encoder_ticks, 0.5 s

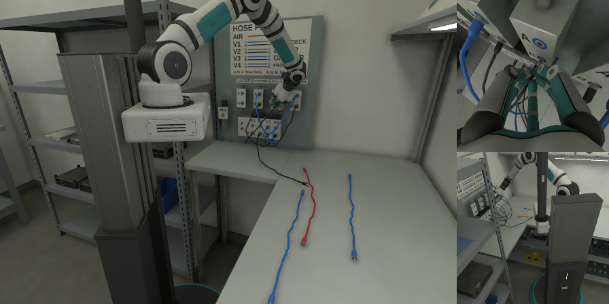R joints -40 51 82 64 46 46, 488 574 269, -19 68 -71, 55 -53 -65, 10, tips 0 -13 147, 13 -4 147, 8 11 146, -8 11 147, -13 -4 147. Torso joints 895. Base. Camera 224 -713 530, 1 93 -37, 100 -2 -2
1591,2625,2982,2772,2568,2568,10,0,-13,147,13,-4,147,8,11,146,-8,11,147,-13,-4,147,895,0,0,2048

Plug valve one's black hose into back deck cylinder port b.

1591,2598,3096,3065,2510,2292,8,0,-12,147,12,-4,147,7,10,147,-10,-3,141,-6,7,141,895,0,0,2048
